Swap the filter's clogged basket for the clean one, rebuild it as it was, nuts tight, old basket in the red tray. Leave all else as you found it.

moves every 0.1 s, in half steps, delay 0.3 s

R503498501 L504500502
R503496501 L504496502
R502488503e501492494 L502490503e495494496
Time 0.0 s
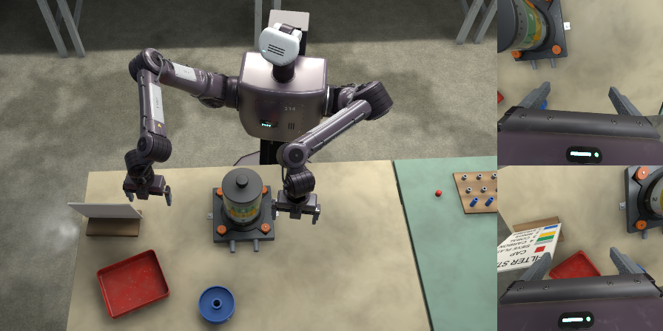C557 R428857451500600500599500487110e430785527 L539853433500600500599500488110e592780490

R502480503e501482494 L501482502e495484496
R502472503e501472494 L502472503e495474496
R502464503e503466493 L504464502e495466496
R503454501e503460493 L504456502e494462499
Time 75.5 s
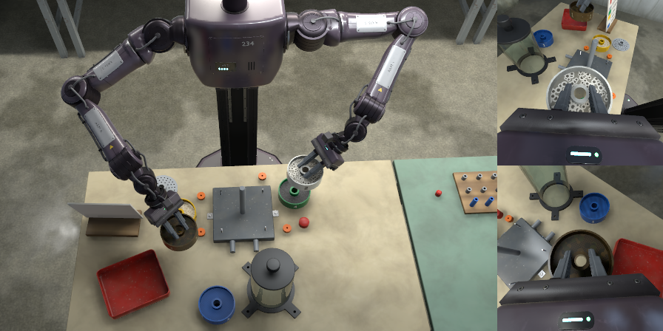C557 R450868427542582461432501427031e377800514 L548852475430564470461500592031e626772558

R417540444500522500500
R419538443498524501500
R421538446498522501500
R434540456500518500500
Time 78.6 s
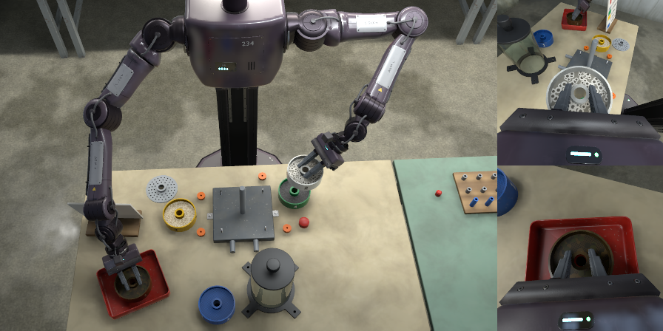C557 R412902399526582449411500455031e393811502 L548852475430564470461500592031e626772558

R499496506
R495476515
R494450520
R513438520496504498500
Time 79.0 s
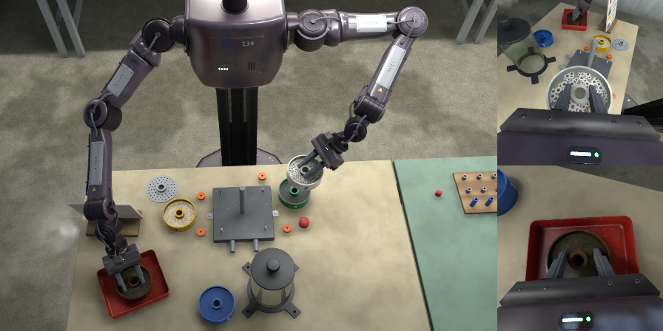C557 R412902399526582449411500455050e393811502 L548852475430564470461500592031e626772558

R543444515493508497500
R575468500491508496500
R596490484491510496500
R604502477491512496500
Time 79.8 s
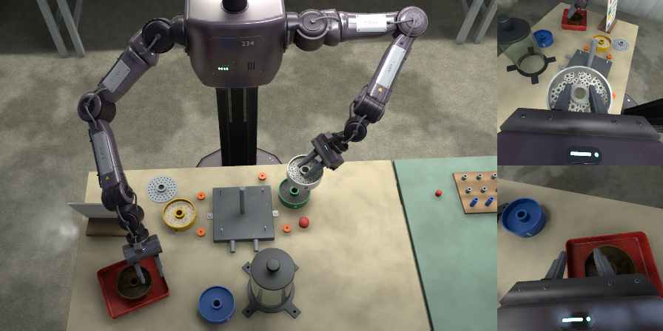C557 R432890399523577440407499463050e389812508 L548852475430564470461500592031e626772558

R601502481489512498500
R600502479488512496500
R596500480490512495500
R579500486491508496500
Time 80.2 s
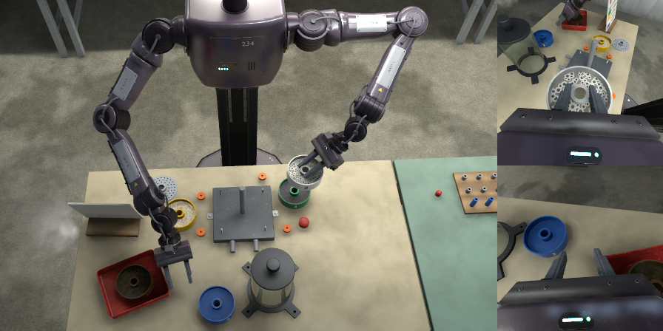C557 R455891395519571432404499472050e400819504 L548852475430564470461500592031e626772558

R554500492494506499500
R526498496497504499500
hold
hold
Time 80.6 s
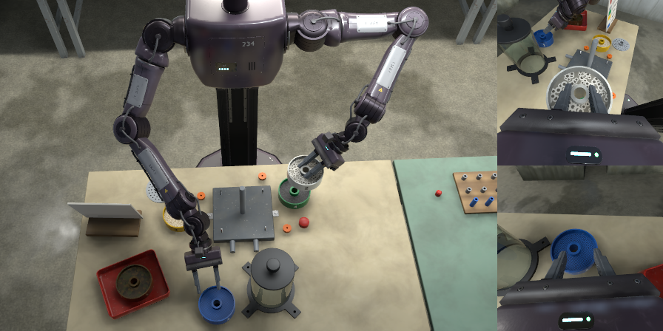C557 R475892390515565426402500480050e415824499 L548852475430564470461500592031e626772558

R498498504
R498500501
R500512493
R503526482
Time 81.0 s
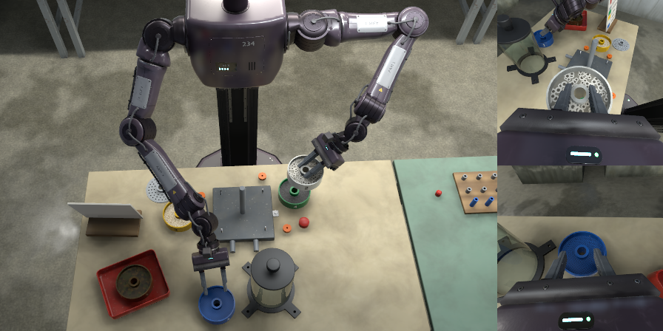C557 R479892390514564425402500481050e418825497 L548852475430564470461500592031e626772558

R501534476
R501534476
R501530478
R501526483
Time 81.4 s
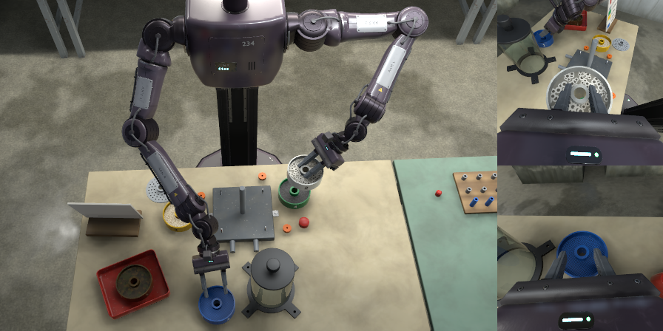C557 R479895387514564425402500481050e421825496 L548852475430564470461500592031e626772558

R499514491
hold
hold
hold
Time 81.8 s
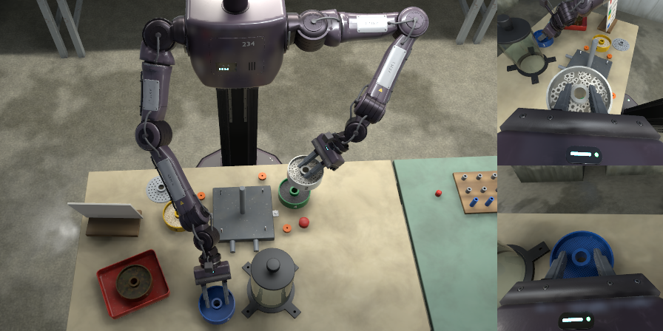C557 R480903382514565425402500481050e432824493 L548852475430564470461500592031e626772558

R497498502
hold
R499498503500500500460
R499498503500500500460
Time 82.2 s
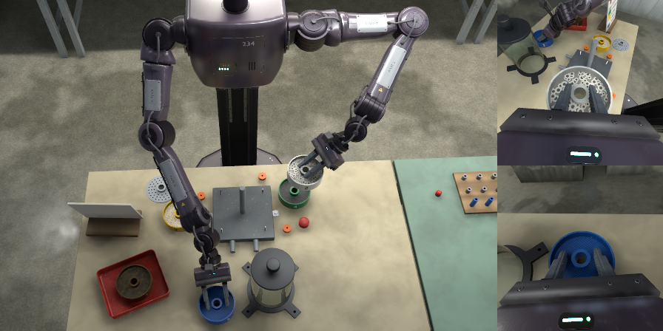C557 R480903381514564425402500481050e433824493 L548852475430564470461500592031e626772558

R498498504499500498460
hold
R497498502500500500460
R498498501500500500468
hold
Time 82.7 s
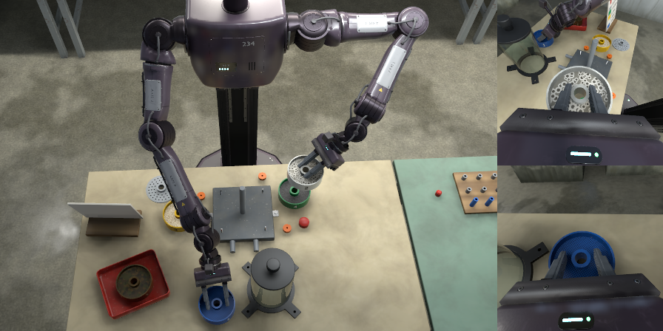C557 R480903382515564425402500481039e433824493 L548852475430564470461500592031e626772558

hold
R498482504
R499454506500498500500
R502426518500492500500e441498511
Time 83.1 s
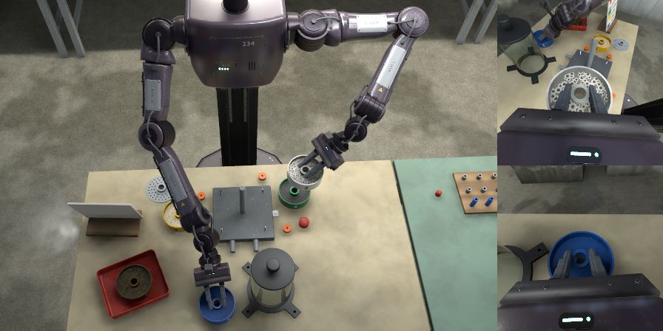C557 R480903381515564425402500481032e433824493 L548852475430564470461500592031e626772558

R511412543500484500500e421498521
R516410566500476500500
R520418577499470498500
R524424582499468498500
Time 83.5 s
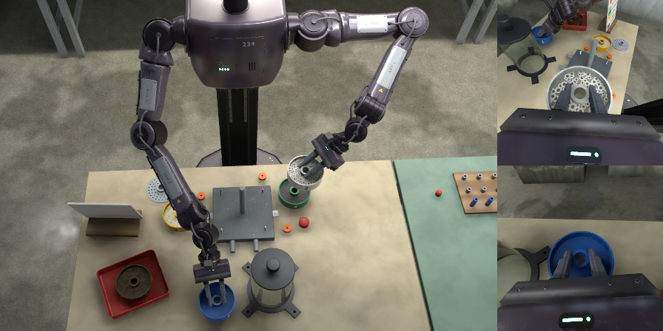C557 R480894383516564425402500479031e425824494 L548852475429564470461500592031e626772558

R526426586500466500500
R524424587500466500500
R523428589500466500500
R525434593500464500500
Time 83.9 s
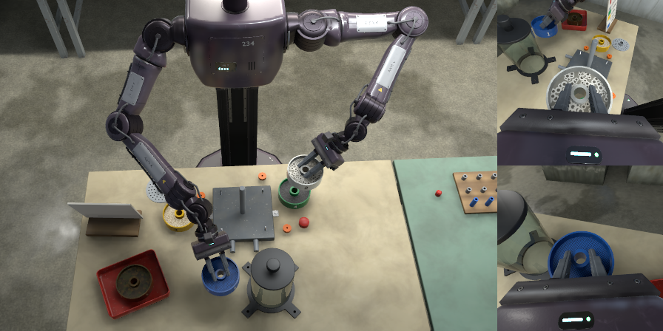C557 R485875401533564431410500457031e402820502 L548852475430564470461500592031e626772558

R526442597502462499500
R528452601502462499500
R526460602501460497500
R526466602499460498500
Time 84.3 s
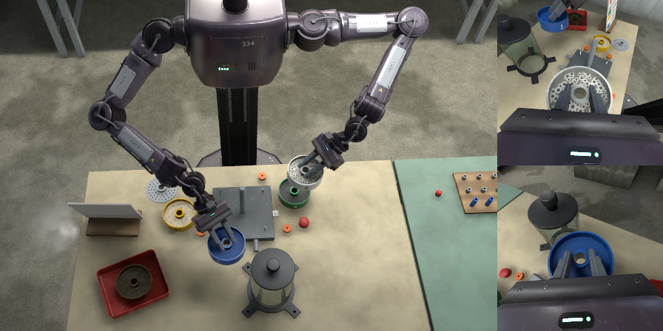C557 R490861418548564440422499437031e394815505 L548852475429564470461500592031e626772558

R526474604500460500500
R527478606502460499500
R526478604502460499500
R521494589500468500500
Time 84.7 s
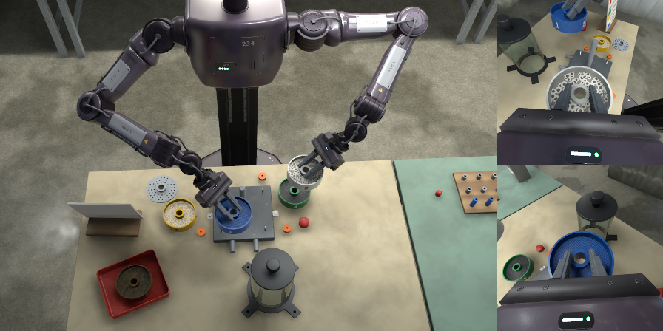C557 R496852440563564456443499418031e386810509 L548852475430564470461500592031e626772558

R513522562500476500500
R506530536502486499500
R502516515
hold
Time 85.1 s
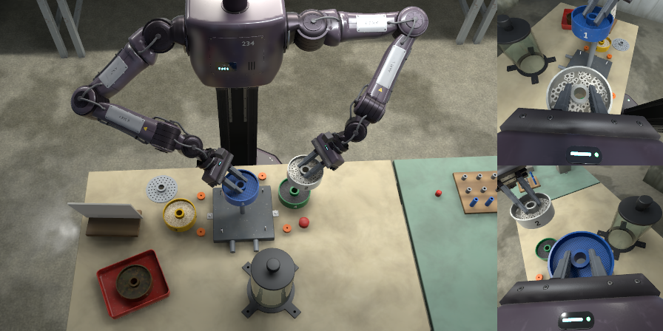C557 R501849461572564475468499405031e383808511 L548852475430564470461500592031e626772558

hold
hold
hold
R497498502
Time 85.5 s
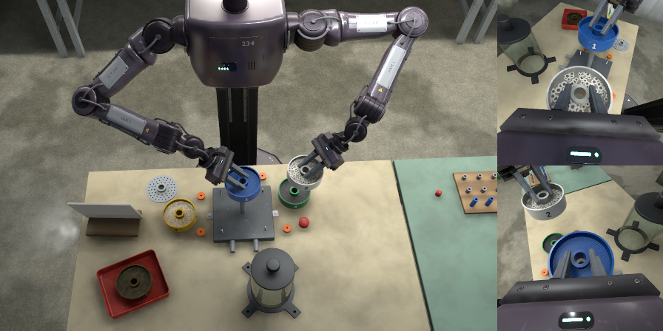C557 R502853466574564480474500404031e383809512 L548852475430564470461500592031e626772558

R495498503
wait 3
R498512501
R498530501
R497556502
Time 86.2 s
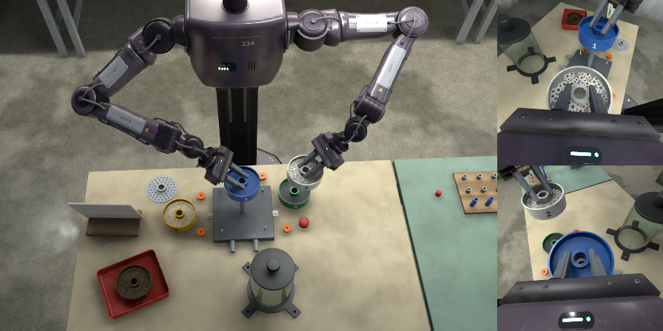C557 R502853466574564480474500404031e383808513 L548852475430564470461500592031e626772558

R497578502
R499594503
R499604503
R498608504
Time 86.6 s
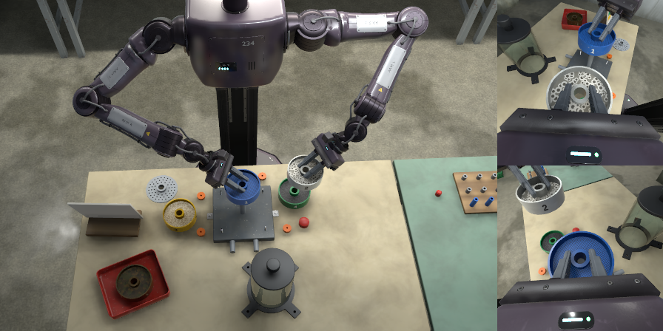C557 R502860465574564480474500403031e383811514 L548852475430564470461500592031e626772558

R498606504
R498586501
R497560502
R498530504
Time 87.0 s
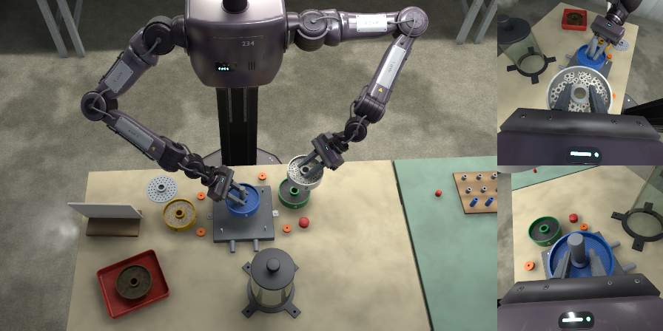C557 R502886466574564480474501403031e389820517 L548852475430564470461500592031e626772558

R498508504
hold
hold
R498500501498500501518
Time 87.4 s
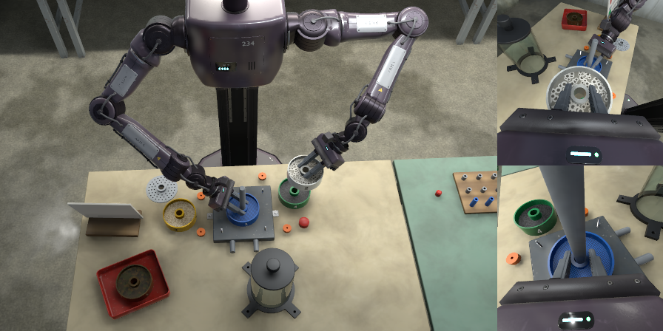C557 R502897466574564480474500403031e392823518 L548852475430564470461500592031e626772558

hold
R498500501500500500500
hold
R498500501
hold
R497496502 L494496502
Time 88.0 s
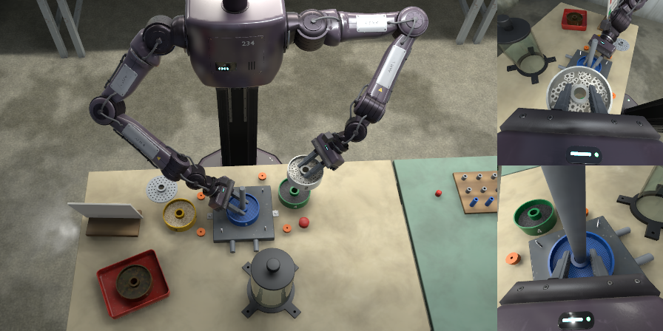C557 R502897466574564480474500403043e392823518 L548852475430564470461500592031e626772558

R483480506 L473494498
R466460510 L448492493
R441452511500502500500 L424492489500502500500
R422456511500506500500 L409490487
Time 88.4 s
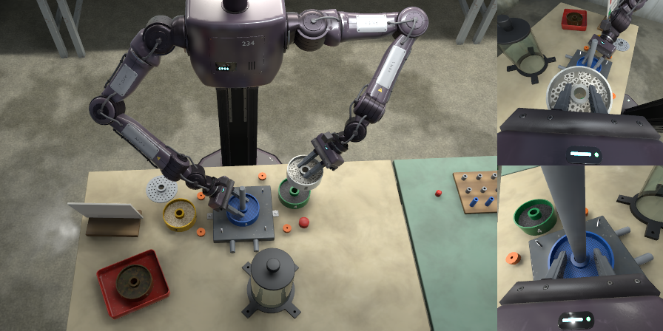C557 R501897466574564480474500403049e392823518 L547852475430564470461500592031e626772558

R408476508500510500500 L402488484500502500500
R402498505499512498500 L402486484e486518410
R398508500499514498500 L405488484498502501500
R398510500500516500500 L407488483
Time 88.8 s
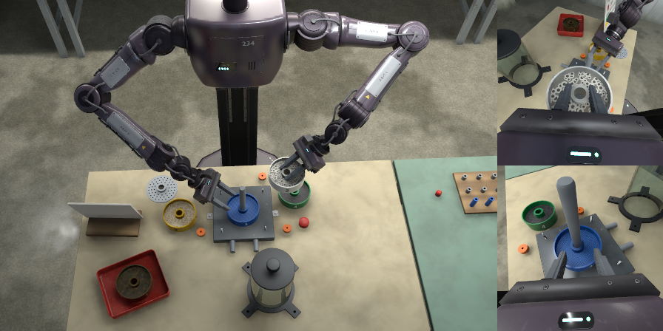C557 R487887468573564477471500404049e381814522 L530850472429564471462500593031e626776547

R400510502500516500500 L406490486500502500500
R400510502500514500500 L412494487
R401510501500514500500 L438516492
R406510500500514500500 L467534497
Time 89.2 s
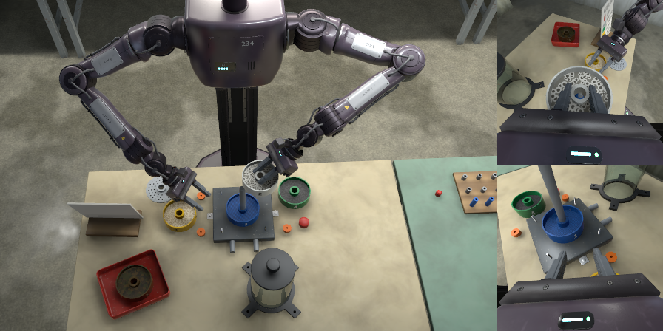C557 R465889468570564469460500408049e372802531 L509848467429564472464500593031e621781527

R426508502500512500500 L491526501
R448504504500508500500
R473500503
R494500502498502501500
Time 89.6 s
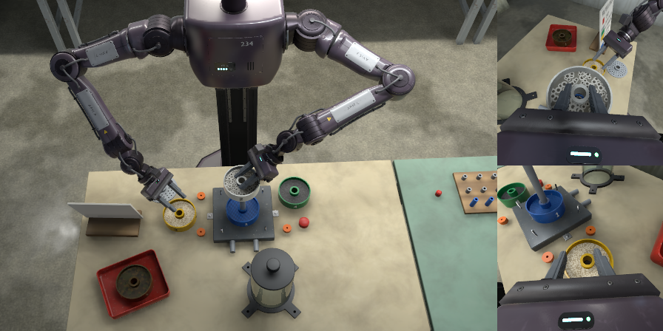C557 R443892467567564463451500413049e367792537 L496853465429565473464500593031e614786513

hold
R503500501500500500500
R501498502
hold
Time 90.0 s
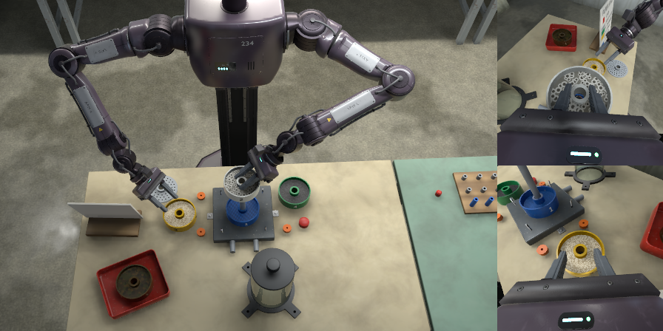C557 R438892467566564460448500414049e366789538 L497853465429564472464500593031e613787512

hold
R504498502 L504498502
hold
R504498502 L504498502
hold
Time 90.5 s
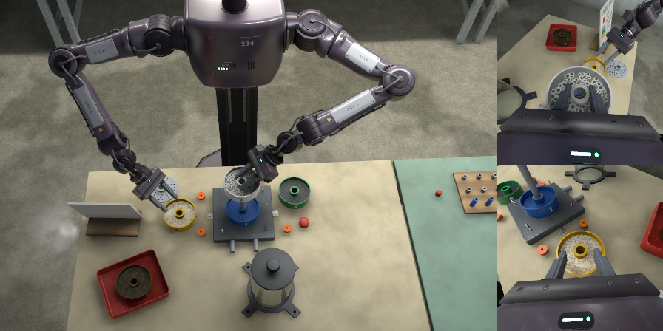C557 R438892467566564460448500414049e366790538 L497853465429564472464500593031e614787513

hold
hold
R511512495 L501508502500502500500
R520528490 L499522503
R523534488 L499540503
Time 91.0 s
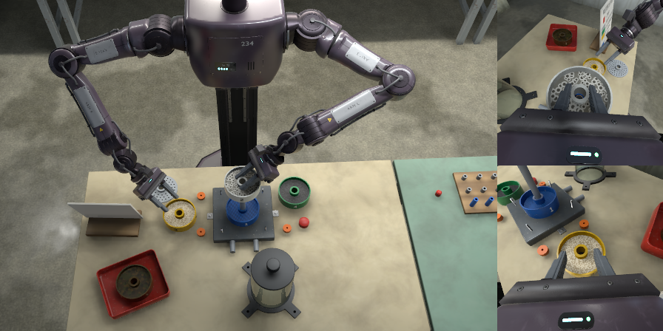C557 R439892467566564460448500414049e366790538 L497853465429564472464500593031e614786513

R525534487 L501556502
R524532489 L502574503
R519526493 L502588503e478536488
R511514495 L502594503e475538487
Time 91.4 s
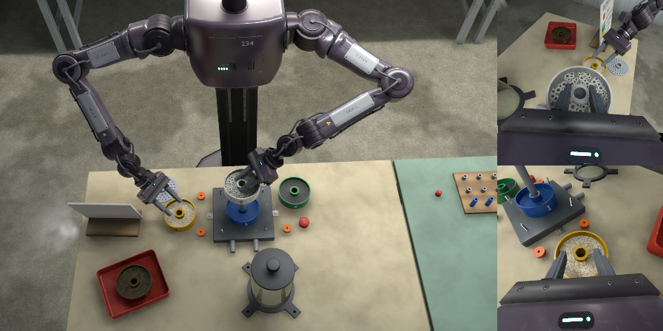C557 R442897465566564460448500414049e368796536 L497858465429565473465500594031e613789512

R504504500 L501590502e475540490
L502572503
L502548503
L502522503
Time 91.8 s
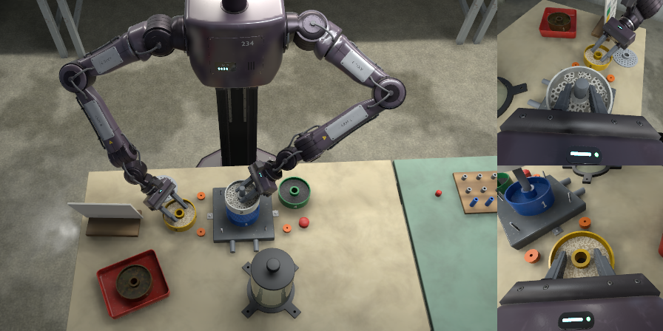C557 R446903463566564460448500414049e371802534 L497877465428564473465500594031e608797510

hold
hold
R501498502500500500460 L501502502500500500519
R501498502500500500460
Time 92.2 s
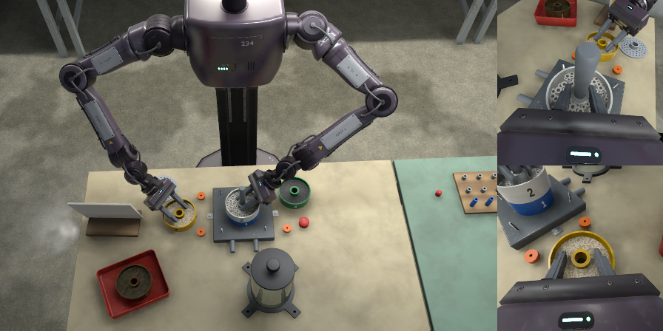C557 R446903463566564460448500414049e371803534 L497889465428564473465500594031e605802509

R501498502500500500460
hold
R500498500500500500463
hold
hold
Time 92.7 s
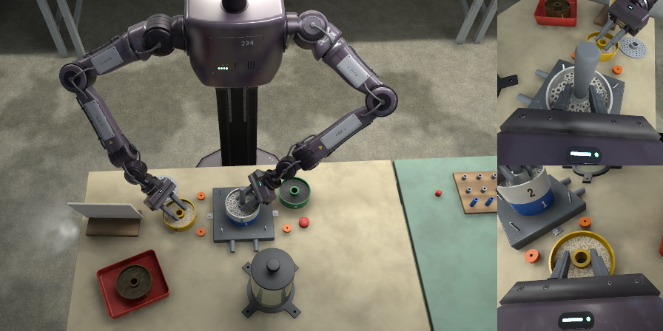C557 R446903463566564460448500414031e371802534 L497889465428564473465500594035e605802509

hold
R501486502 L510490505
R503462501 L524472511
R513434501 L544456517
R528414503498496501500 L565454528
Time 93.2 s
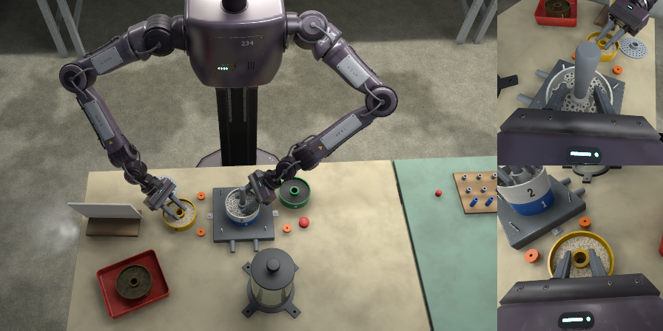C557 R446903463566564460448500414031e371802534 L497889465428564473465500594050e605802509

R545410504500492500500 L578472534
R558416506499492498500 L583502538
R565422502499492498500 L586520538
R566424503500490500500 L587524540
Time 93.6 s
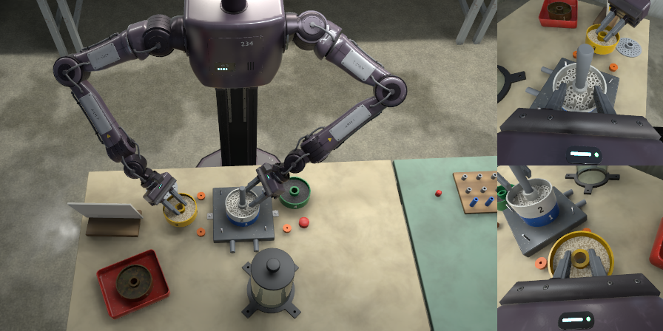C557 R449891463566564461449500414031e368795535 L506881469429565473465500594050e613795516

R566422503500490500500 L587526540
R565422506499490498500 L587526540
R564422504499490498500 L586526538
R566424503500490500500 L585526541
